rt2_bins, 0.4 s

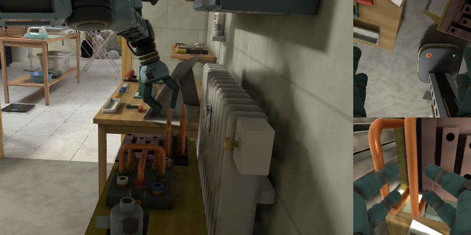R 577 26 848, 35 -13 -93, -88 31 -37, 28, tips 19 -22 131, 19 22 131, -19 22 131, -19 -22 131. L 513 289 1038, 0 0 -100, 0 -100 0, 112, tips 19 66 131, 19 -66 131, -19 -66 131, -19 66 131. Base. Camera 312 -932 1119, 29 91 -30, 96 -28 6

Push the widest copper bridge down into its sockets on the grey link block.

0 134 127 112 128 128 130 192 128 128 128 128 128 128 128 128 128 128 128 128 128 128 128 128 128 128 0 128 128 128 128 128 128 128 128 128 128 128 128 128 128 128
